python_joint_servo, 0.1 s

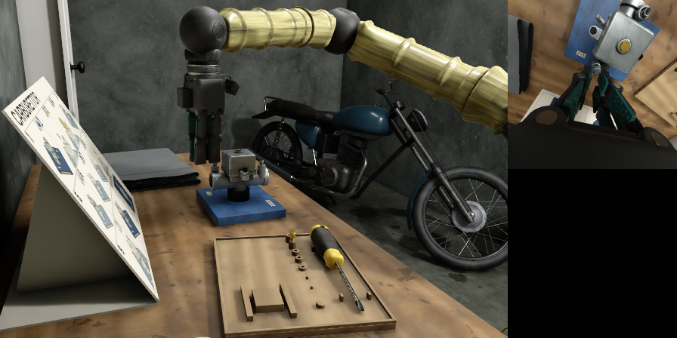R joints 119 43 69 96 110 87 -156, 774 -213 939, 1 0 -100, -42 91 0, 14. Torso joints 448. Camera 746 655 1164, -8 -96 -28, -100 8 1
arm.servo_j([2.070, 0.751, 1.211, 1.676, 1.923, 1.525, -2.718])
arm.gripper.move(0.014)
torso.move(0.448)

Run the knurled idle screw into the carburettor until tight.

arm.servo_j([2.099, 0.752, 1.165, 1.672, 1.940, 1.505, -2.350])
arm.gripper.move(0.000)
